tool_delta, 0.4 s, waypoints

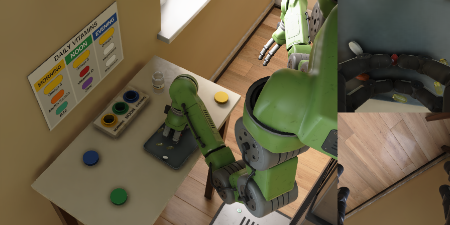R 450 1152 1158, 0 100 0, -93 0 -38, 126, tips 18 -74 147, 18 74 147, -18 74 147, -18 -74 147. L 21 1141 766, -9 99 4, -43 0 -90, 6, tips 18 11 130, 18 -11 130, -18 -8 131, -18 8 130. Base. Camera 1144, 0 80 60, 100 0 0

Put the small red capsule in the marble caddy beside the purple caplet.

R500500500r500500500 L500500501500500500494t500495498i500508496m500508496r500493496 B500500500
